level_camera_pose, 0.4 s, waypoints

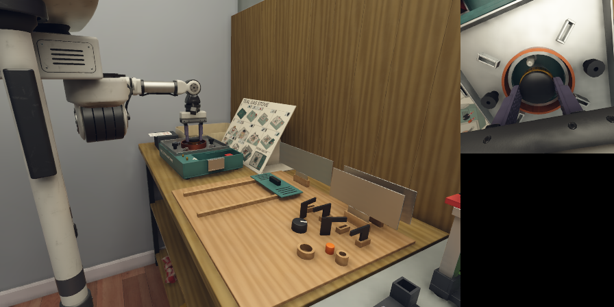R -163 263 1104, 1 100 -2, -92 0 -40, 51. Base. Camera 1217, 0 29 96, 100 -1 0
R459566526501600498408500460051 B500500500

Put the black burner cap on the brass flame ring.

R459566526500600499408500460062
